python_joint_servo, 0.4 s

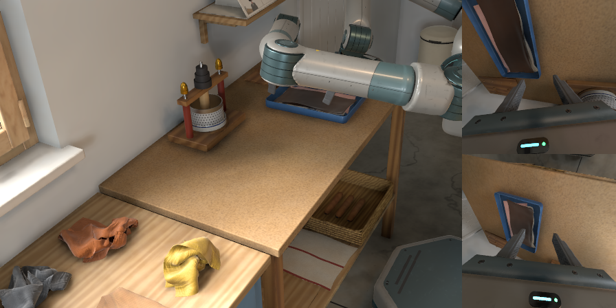R joints 114 -2 -103 116 -88 95 -69, 486 33 139, 41 -31 -86, 2 94 -33, 74. L joints 104 29 -102 100 89 -59 76, 685 33 136, 31 -32 -89, 2 94 -33, 75. Torso joints 599. Base. Camera -171 1579 990, 48 -69 -54, -85 -53 -7
right.servo_j([1.993, -0.038, -1.804, 2.018, -1.544, 1.653, -1.203])
right.gripper.move(0.074)
left.servo_j([1.822, 0.499, -1.782, 1.747, 1.554, -1.026, 1.319])
left.gripper.move(0.075)
torso.move(0.599)
base.move(0.000, 0.000, 0.000)

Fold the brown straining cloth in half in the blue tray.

right.servo_j([2.037, -0.051, -1.660, 2.070, -1.499, 1.610, -1.073])
right.gripper.move(0.103)
left.servo_j([1.958, 0.528, -1.813, 1.869, 1.601, -1.202, 1.356])
left.gripper.move(0.103)
